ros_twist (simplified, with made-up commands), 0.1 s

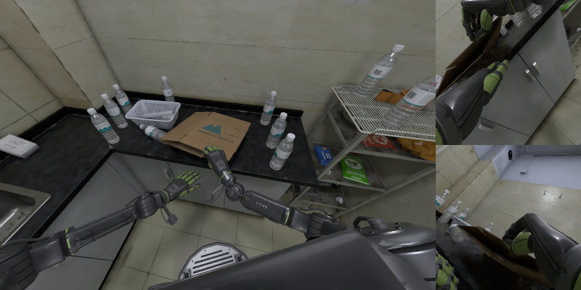R 520 -58 900, 87 29 -40, 38 11 92, 0, tips 14 45 122, 21 51 124, 5 51 123, -12 47 120, -27 51 109. L 416 56 752, 18 -23 -96, -62 73 -29, 29, tips 56 -104 75, 27 -143 97, 4 -152 104, -18 -145 98, -40 -123 86. Base. Head -13 49. Camera 98 -17 1433, 64 -15 -75, -23 -97 0

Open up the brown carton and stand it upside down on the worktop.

right_twist: {linear: {x: -0.092, y: -0.073, z: -0.015}, angular: {x: -0.01, y: 0.01, z: 0.07}}
right_gripper: {position: 0.000}
right_thumb: {thumb_x: 0.000, thumb_y: 0.000, thumb_z: 0.000}
right_index: {index_x: 0.000, index_y: 0.000, index_z: 0.000}
right_middle: {middle_x: 0.000, middle_y: 0.000, middle_z: 0.000}
right_ring: {ring_x: 0.000, ring_y: 0.000, ring_z: 0.000}
right_little: {little_x: 0.000, little_y: 0.000, little_z: 0.000}
left_twist: {linear: {x: -0.013, y: -0.007, z: 0.002}, angular: {x: 0.04, y: -0.02, z: 0.12}}
left_gripper: {position: 0.029}
left_thumb: {thumb_x: 0.000, thumb_y: 0.000, thumb_z: 0.000}
left_index: {index_x: 0.000, index_y: 0.000, index_z: 0.000}
left_middle: {middle_x: 0.000, middle_y: 0.000, middle_z: 0.000}
left_ring: {ring_x: 0.000, ring_y: 0.000, ring_z: 0.000}
left_little: {little_x: 0.000, little_y: 0.000, little_z: 0.000}
cmd_vel: {linear: {x: 0.000, y: 0.000}, angular: {z: 0.00}}
head: {pan: 0.00, tilt: 0.00}
